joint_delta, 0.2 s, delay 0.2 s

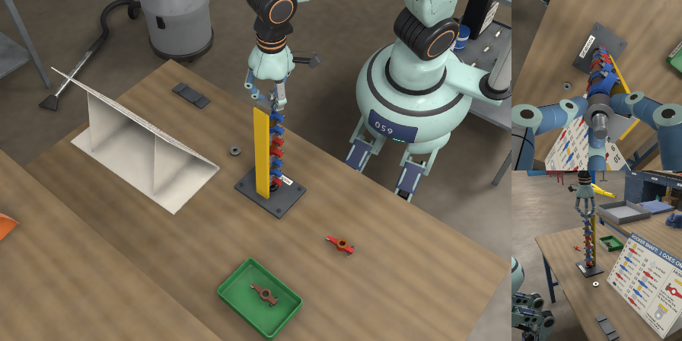R joints 29 5 96 5 70 -24, 383 -199 348, 0 0 -100, 99 -10 0, 24, tips 0 -18 146, 20 11 146, -17 10 147. Torso joints 205. Base. Camera 1076 217 1171, -49 -33 -80, -53 85 -2

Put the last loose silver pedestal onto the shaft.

R498508523501468500485t501506498i483493492m515495493 B500500500
